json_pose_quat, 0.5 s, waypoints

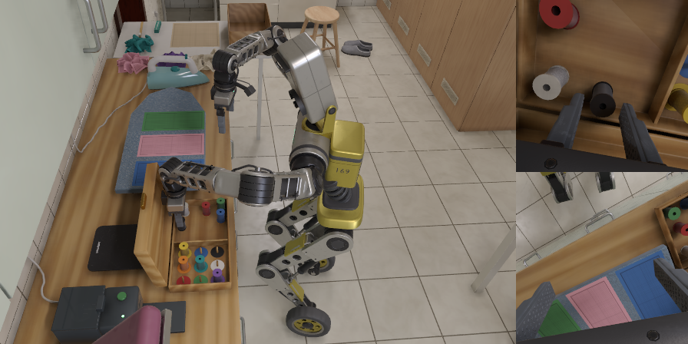R 336 59 260, 0 0 -100, 0 100 0, 110. L 427 336 59, 0 0 -100, -26 97 0, 40. Base. Camera 51 1153 1128, 11 -70 -70, -98 -18 3
{"right": {"position": [0.336, 0.059, 0.260], "rotation": [0.000, 0.000, 1.000, 0.000], "gripper": 0.110}, "left": {"position": [0.427, 0.336, 0.059], "rotation": [0.002, 0.131, -0.991, -0.001], "gripper": 0.040}, "base": [0.000, 0.000, 0.000]}

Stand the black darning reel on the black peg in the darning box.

{"left": {"position": [0.427, 0.337, 0.043], "rotation": [0.000, 0.131, -0.991, 0.000]}}
